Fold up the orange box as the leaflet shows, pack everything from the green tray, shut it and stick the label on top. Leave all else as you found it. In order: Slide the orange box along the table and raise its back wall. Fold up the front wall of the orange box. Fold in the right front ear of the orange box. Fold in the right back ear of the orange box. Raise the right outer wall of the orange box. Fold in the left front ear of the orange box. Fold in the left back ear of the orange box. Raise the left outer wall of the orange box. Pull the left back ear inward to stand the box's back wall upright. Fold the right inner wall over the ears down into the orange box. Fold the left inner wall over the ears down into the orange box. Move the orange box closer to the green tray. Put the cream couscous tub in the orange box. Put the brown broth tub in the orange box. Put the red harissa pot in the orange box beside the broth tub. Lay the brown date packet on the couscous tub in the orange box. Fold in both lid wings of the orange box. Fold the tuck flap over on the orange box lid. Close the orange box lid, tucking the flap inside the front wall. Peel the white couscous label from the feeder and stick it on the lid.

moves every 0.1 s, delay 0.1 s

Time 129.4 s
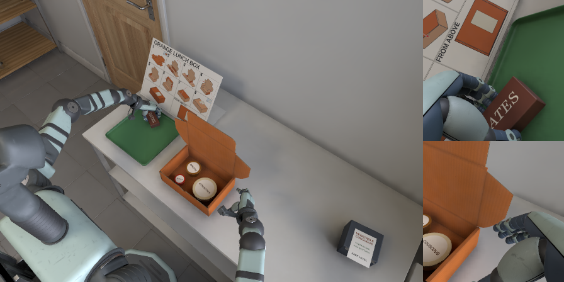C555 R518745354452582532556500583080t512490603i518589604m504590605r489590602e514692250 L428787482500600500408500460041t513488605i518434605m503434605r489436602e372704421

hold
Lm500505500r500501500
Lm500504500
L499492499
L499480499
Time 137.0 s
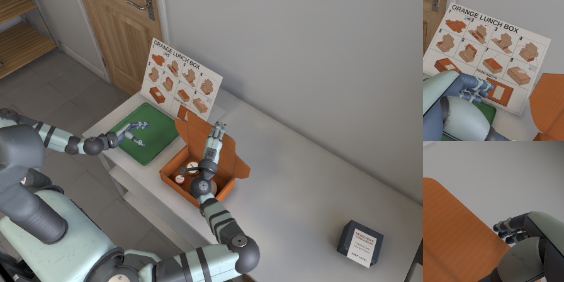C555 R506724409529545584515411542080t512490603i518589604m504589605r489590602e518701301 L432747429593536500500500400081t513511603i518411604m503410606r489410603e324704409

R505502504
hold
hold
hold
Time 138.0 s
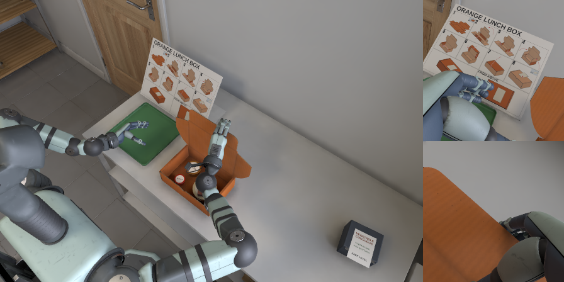C555 R509725412530544585515410541080t513489603i518589604m504589605r489590602e517702304 L432746429594534501501500400081t513511603i518411604m503410606r489410603e325704409

R504505504502500499500 L500500499
R507511509504500499500
R505512508507500498500
R501509503510500496500
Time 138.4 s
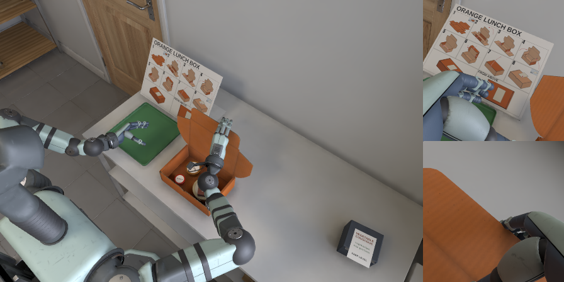C555 R511727415530540587514408537080t513489603i518593603m504589605r489590602e516704306 L432746429594534501501500400081t513511603i518411604m503410606r489410603e325704409

R498507499513500495500i500495502
R496505497515500494500t501500500i500493503e488534515
R494502495516501494500e487538510
R492502493516501495500i500494502e486538507
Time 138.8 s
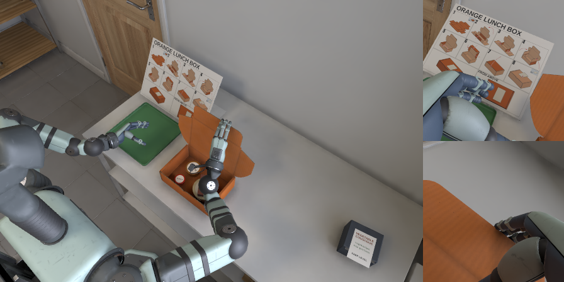C555 R510728415532521592507402520080t512488603i517591603m504590605r489590602e513714311 L433747430594534501501500400081t513511603i518411604m503410606r489410603e326704409

R491504490512500496500t501502501m500499500e488533504
R490506487508500497500t501502501i501500500e493525496
R489507483503500499500i500503499e498519490
R488510481498500501500e502514484
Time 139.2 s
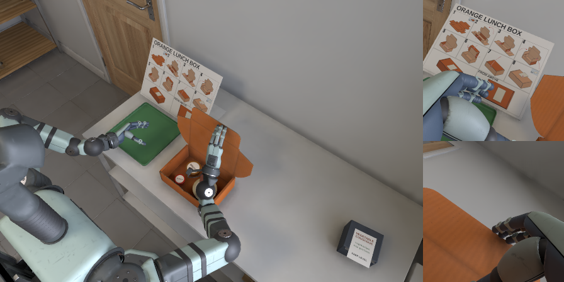C555 R506729411533506594502400506080t513490603i518587605m504590605r489591602e509727312 L433747430594534501501500400081t513511603i518411604m503410606r489410603e326704409

R489512479491500503500e507509476
R488513478486500505500e510506469
R487513474482500506500t500499500e512500466
R485513471480500507500e512493468
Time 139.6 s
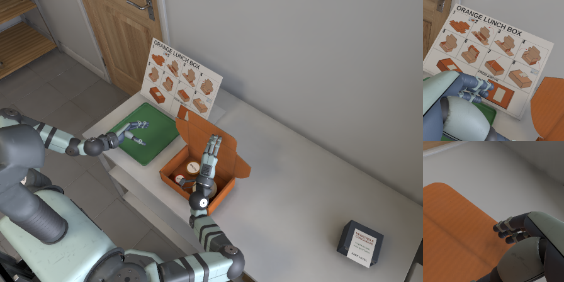C555 R501736402532523592508403521080t513490603i517589604m504590605r489590602e511731302 L433747430594534501501500400081t513511603i518411604m503410606r489410603e326704409

R488512476478500508500
R491512484478499508500
R494511490480499507500 L500500499
R496511492482499506500
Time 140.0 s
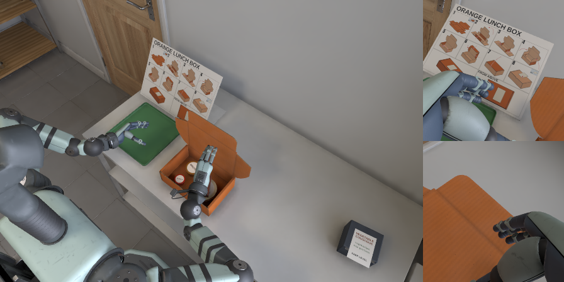C555 R496743393527556578519417553080t513489603i517589604m504590605r489590602e517724290 L433747430594534501501500400081t513511603i518411604m503410606r489410603e326704410

R498511495485500505500
R500512497489500504500
R500510500492500502500
R501507500494500502500
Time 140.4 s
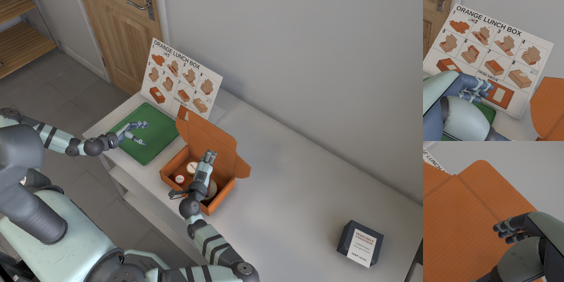C555 R496748392524570567523429566080t513489603i517589604m504590605r489590602e519717288 L433747429594534501501500400081t513511603i518411604m503410606r489410603e326704410

R501503500
hold
hold
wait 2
R489493488504499498500e498512498
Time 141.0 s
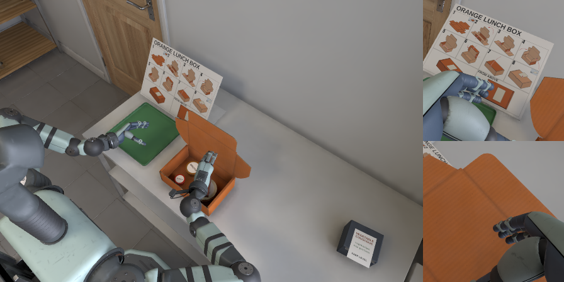C555 R496749392523572565524431568080t513489603i517589604m504590605r489590602e519716287 L433747429594534501501500400081t513511603i518411604m503410606r489410603e326704410

R481486477508500497500
R485476478507501498500
R492470485505501500500
R501477486502503506500
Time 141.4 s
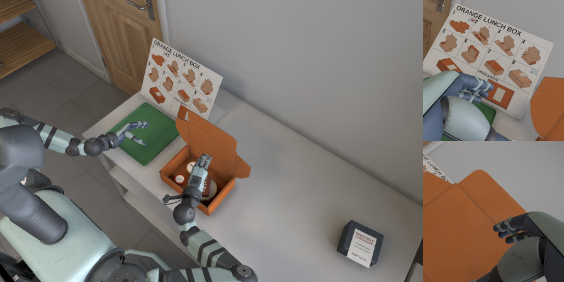C555 R491743386525567570522426563080t513489603i517589604m504590605r489590602e518721286 L433747429594534501501500400081t513511603i518411604m503410606r489410603e326704409

R507490482498504514500
R511497479496505519500
R514500477498507521500
R520504478505511526500
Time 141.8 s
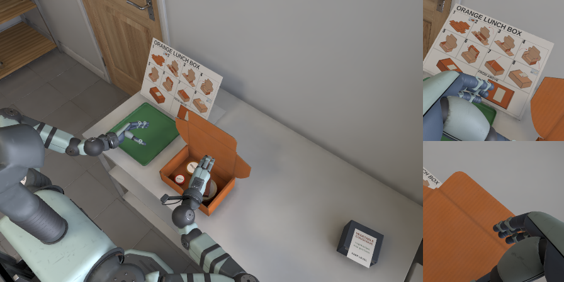C555 R493737379517571569538431562080t513489603i517589604m504590605r489590602e520713277 L433747430594534501501500400081t513511603i518411604m503410606r489410603e326704410

R525509481513514529500
R527512487519515528500
R529514490522517526500e494535504
R529515492524519526500e493538512
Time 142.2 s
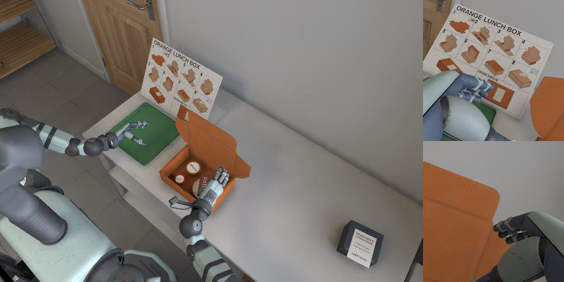C555 R502740372504563578572444542080t513489603i517589604m504590605r489590602e519715268 L433747429594534501501500400081t513511603i518411604m503410606r489410603e326704410

R530517492525520526500e489542511 L502499500501499499500
R529516494525519525500e484544507 L517500504502493496500
R528516495525519524500e480546505 L535503508503486492500
R528515501523517522500e480541507 L546506509502482490500
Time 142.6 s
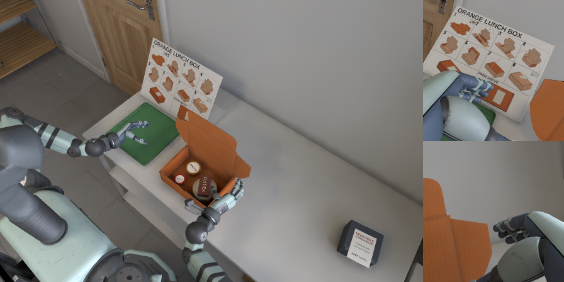C555 R514746370509534593595468503080t513489603i517589604m504590605r489590602e515731271 L435746431595532505505501400081t513511603i518411604m503410606r489410603e331705413

R527514507519515520500e480535510 L548507508502481490500e589553509
R520507513512510513500e485524512 L539504505501484491500e560565491
R511502518506505506500e492512515 L527503503501488493500e531568479
R507499521e498504517 L519502504502490494500e518561474
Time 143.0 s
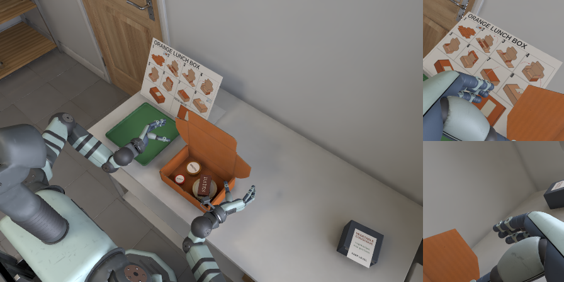C555 R525751372523513596597498477080t513489603i517589604m504590605r489590602e507746275 L454748435594519529529501404081t513511603i518411604m503410606r489410603e364724418

R507499522501500500500e500501517 L519502505502491495500e520551472
R508500526501500501500 L523501507501492496500e523537475
R507500532 L526500508500495497500e523524480
R505499527e500496523 L521500507500497498500e517514487
